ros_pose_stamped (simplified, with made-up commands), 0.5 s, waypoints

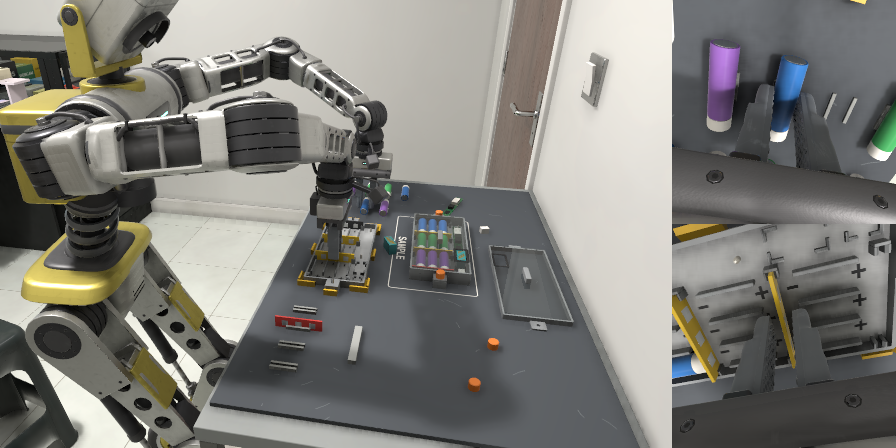R 422 -29 38, 0 1 -100, -17 -98 -1, 15. L 495 219 27, 0 0 -100, -99 17 0, 17. Base. Camera 421 -857 516, 0 89 -45, 100 0 1
right_pose: {position: {x: 0.4221, y: -0.0287, z: 0.0377}, orientation: {x: -0.996, y: 0.087, z: -0.001, w: 0.004}}
right_gripper: {position: 0.0147}
left_pose: {position: {x: 0.4950, y: 0.2190, z: 0.0270}, orientation: {x: 0.644, y: -0.765, z: -0.001, w: 0.002}}
left_gripper: {position: 0.0172}
base: {forward: 0.0000, left: 0.0000, turn_left: 0.000}

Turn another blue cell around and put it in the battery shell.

right_pose: {position: {x: 0.4212, y: -0.0297, z: 0.0513}, orientation: {x: -0.996, y: 0.087, z: 0.000, w: 0.004}}
left_pose: {position: {x: 0.4950, y: 0.2191, z: 0.0402}, orientation: {x: 0.644, y: -0.765, z: -0.001, w: 0.002}}
left_gripper: {position: 0.0122}
base: {forward: -0.0002, left: 0.0000, turn_left: 0.000}
